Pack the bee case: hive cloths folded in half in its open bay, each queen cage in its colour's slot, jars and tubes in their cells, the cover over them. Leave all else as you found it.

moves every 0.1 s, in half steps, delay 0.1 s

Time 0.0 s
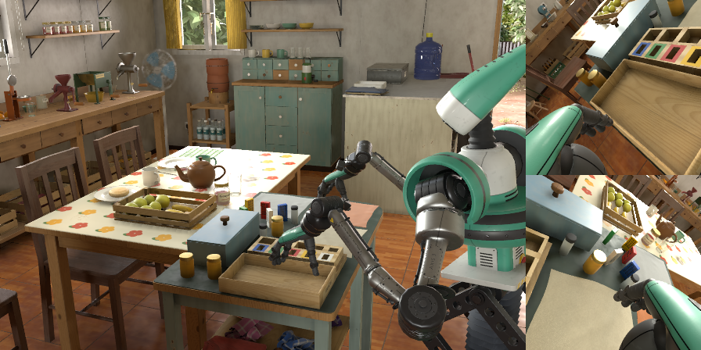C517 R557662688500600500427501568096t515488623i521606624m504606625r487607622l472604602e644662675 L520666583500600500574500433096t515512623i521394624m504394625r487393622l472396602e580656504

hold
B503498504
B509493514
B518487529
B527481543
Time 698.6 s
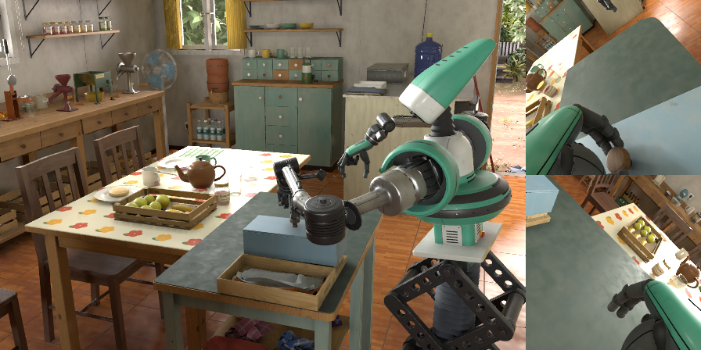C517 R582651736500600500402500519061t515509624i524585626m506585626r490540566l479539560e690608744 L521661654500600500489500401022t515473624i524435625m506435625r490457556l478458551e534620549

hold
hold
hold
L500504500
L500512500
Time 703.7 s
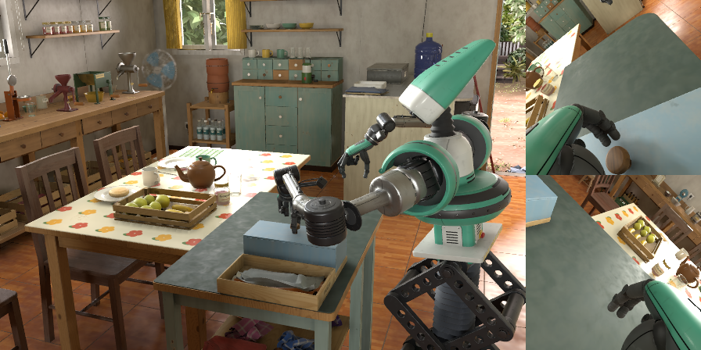C517 R582651736500600500402500519061t515509624i524585626m506585626r490540566l479539560e690609744 L521666654500600500489500401050t515486624i523421625m506420625r490460566l478461559e534621549

L499460498
L499458498t500502500i500498500m500498500
L499456494500496500500
L498452483500492500500i500498500
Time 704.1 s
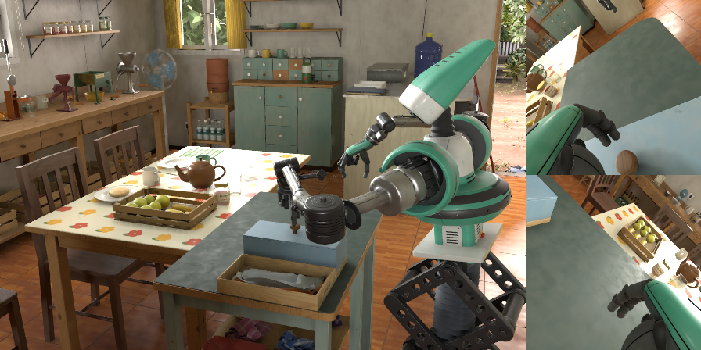C517 R582651736500600500402500519061t515509624i524585626m506585626r490540566l479539560e690609744 L521658654500600500489500401052t514487624i523420625m506420625r490460566l478461559e534619548

L498450454499490498500t501504500i500496500m500496500
L495448425499488498500t501503500i500497500m500498500
L491452404500486500500t500507500i500494500m500494500
L490460396500484500500t500502500i500498500m500498500
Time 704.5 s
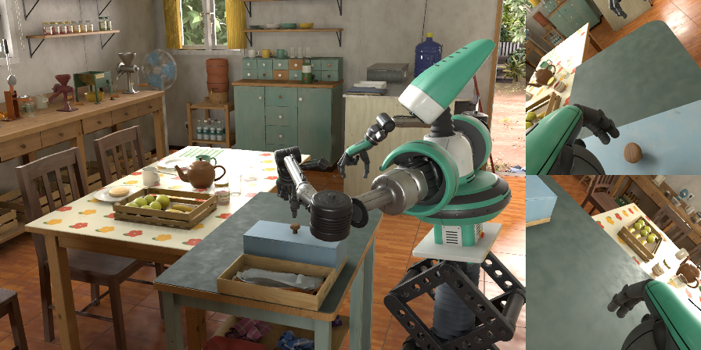C517 R582651736500600500402500519061t515509624i524585626m506585626r490540566l479539560e690609744 L520647643500600500497500400059t515490624i524416625m506416625r490460566l478461559e542613537

L491472398500484500500t500505500i500495500m500495500
L491480402499484498500t500502500i500498500m500498500
L490484405499484498500t500505500i500495500m500495500
L488486406499484498500t500502500i500499500m500498500
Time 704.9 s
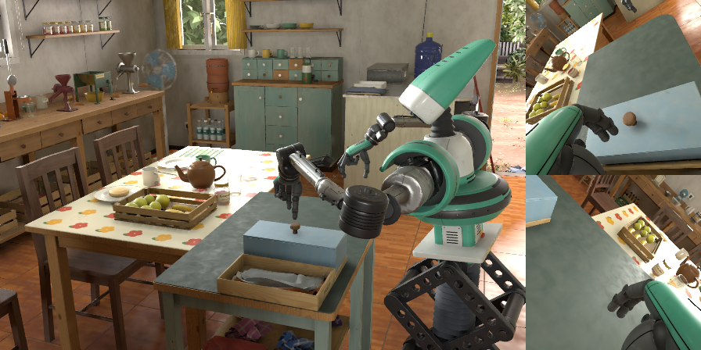C517 R582651736500600500402500519061t515509624i524585626m506585625r490540566l479539560e690609744 L518642622500600501508501400068t515494624i524412625m506412625r490460566l478461559e559604523

L488490406497484499500t500504500i500496500m500496500e579480462
L488490406497484499500t500502500i500498500m500498500e576484470
L487492409500486500500t500503500i500496500m500497500
L488494410500486500500i500498500
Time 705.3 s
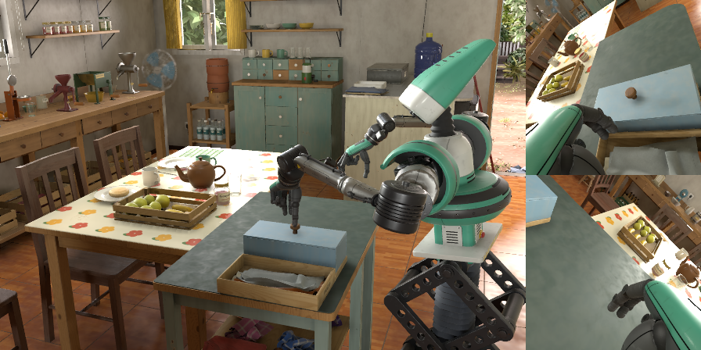C517 R582651736500600500402500519061t515509624i524585626m506585625r490540566l479539560e690609744 L515640602500600500520500402075t515498624i524408625m506408625r490460566l478461559e575600516

L487494413500486500500t500503500i500497500m500497500
L488494415499486498500
L487498418499488498500t500503500i500498500m500498500
L488498426498490501500
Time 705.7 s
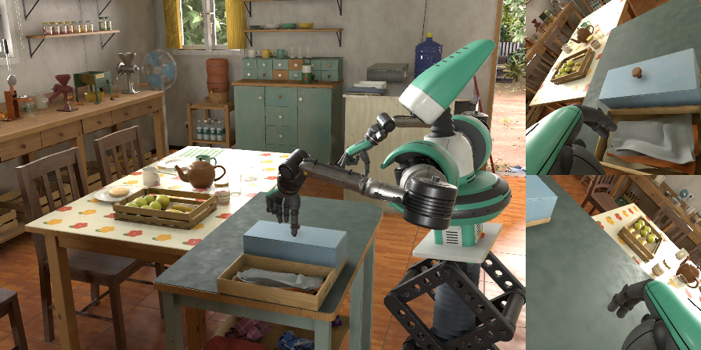C517 R582651736499600500402500519061t515509624i524585626m506585625r490540566l479539560e690609744 L513639584500600501530500404081t515501624i524405625m506405625r490460566l478461559e587598514

L493498454498494501500m500499500
L497498484
hold
hold
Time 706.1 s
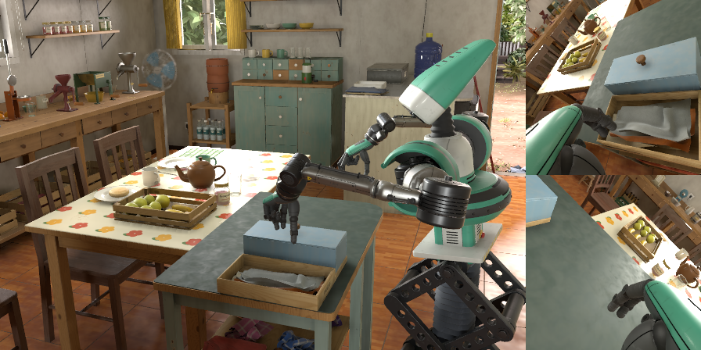C517 R582651736499600500402500519061t515509624i524585626m506585626r490540566l479539560e690609744 L511638576500600500533500406083t515503624i524404625m506404625r490460566l478461559e590598514

L500500500
hold
hold
hold
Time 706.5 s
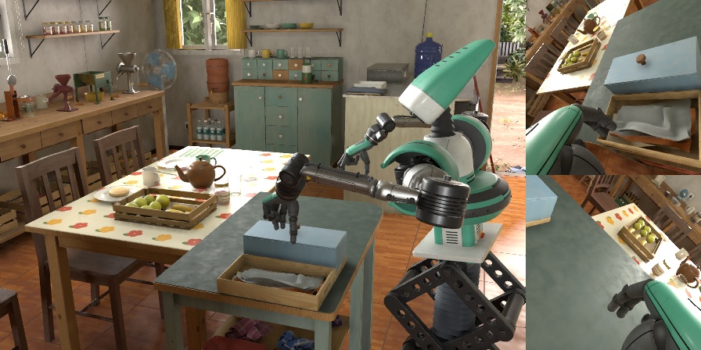C517 R582651736500600500402500519061t515509624i524585626m506585626r490540566l479539560e690609744 L511639576500600500533500406083t515503624i524404625m506404625r490460566l478461559e590598514

hold
hold
hold
hold
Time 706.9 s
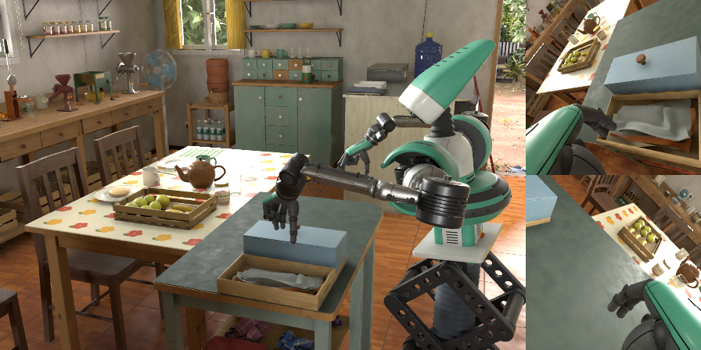C517 R582651736500600500402500519061t515509624i524585626m506585625r490540566l479539560e690609744 L511639576500600500533500406083t515503624i524404625m506404625r490460566l478461559e590598514

done
